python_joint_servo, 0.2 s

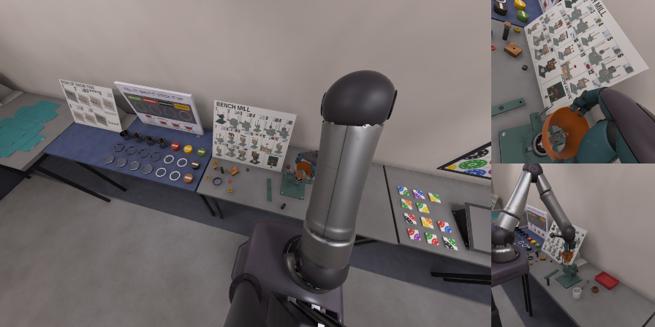R joints -15 38 -36 122 -87 -52 42, 454 1 1037, 1 1 -100, 69 72 2, 73, tips 15 3 124, 24 91 125, 6 91 125, -10 42 56, -22 41 51. Torso joints 846. Base. Camera 8 172 1716, 50 14 -85, 26 -97 0
arm.servo_j([-0.258, 0.664, -0.633, 2.137, -1.525, -0.916, 0.740])
arm.gripper.move(0.073)
arm.move_thumb(0.015, 0.003, 0.124)
arm.move_index(0.024, 0.091, 0.125)
arm.move_middle(0.006, 0.091, 0.125)
arm.move_ring(-0.010, 0.042, 0.056)
arm.move_little(-0.022, 0.041, 0.051)
torso.move(0.846)
base.move(0.000, 0.000, 0.000)

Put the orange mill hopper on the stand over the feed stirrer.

arm.servo_j([-0.220, 0.767, -0.581, 2.131, -1.405, -0.926, 0.620])
arm.gripper.move(0.059)
arm.move_thumb(0.015, 0.016, 0.125)
arm.move_index(0.024, 0.084, 0.126)
arm.move_middle(0.006, 0.085, 0.124)
arm.move_ring(-0.010, 0.042, 0.057)
arm.move_little(-0.021, 0.041, 0.051)
